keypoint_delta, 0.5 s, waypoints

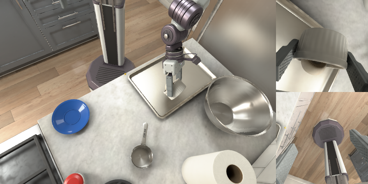R -252 293 446, 0 100 0, -99 0 16, 104. L 203 555 308, 20 83 -51, -57 -33 -75, 88. Camera 1557, 7 89 46, 100 -8 0

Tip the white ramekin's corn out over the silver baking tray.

R500500500 L473521527512472485543446437
